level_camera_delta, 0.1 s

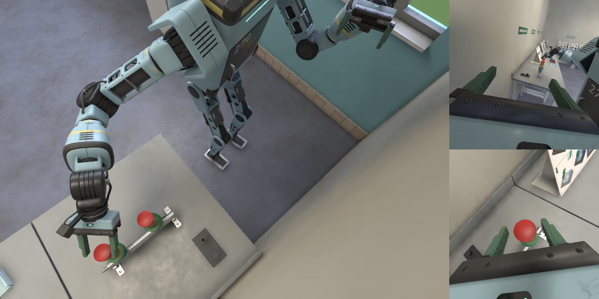R -332 721 5, -3 68 -73, -100 0 4, 68. L 404 509 588, -54 7 -84, -83 9 55, 110. Base. Camera 941, 1 92 40, 100 -1 0

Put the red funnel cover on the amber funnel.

R501480518 L500500500
